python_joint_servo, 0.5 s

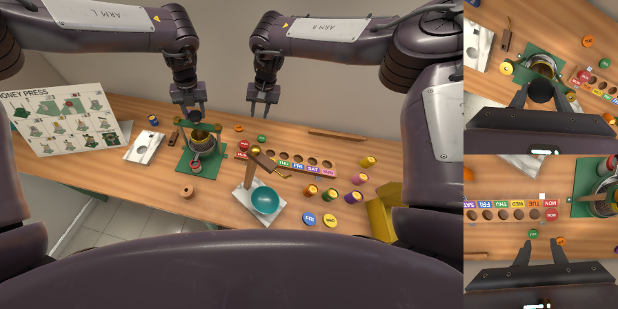R joints 112 15 -121 68 -74 28 153, 597 -132 223, 0 0 -100, 21 98 0, 39. L joints 121 14 -129 78 -66 35 -24, 573 117 249, 0 0 -100, 9 -100 0, 50. Torso joints 809. Base. Camera 128 -3 657, 54 -2 -84, -4 -100 0
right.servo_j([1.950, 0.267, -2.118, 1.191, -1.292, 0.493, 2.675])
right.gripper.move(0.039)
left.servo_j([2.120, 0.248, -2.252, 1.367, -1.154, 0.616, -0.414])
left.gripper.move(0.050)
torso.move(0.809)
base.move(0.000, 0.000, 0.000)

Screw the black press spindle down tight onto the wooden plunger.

left.servo_j([2.128, 0.246, -2.268, 1.374, -1.133, 0.626, -1.468])
left.gripper.move(0.041)
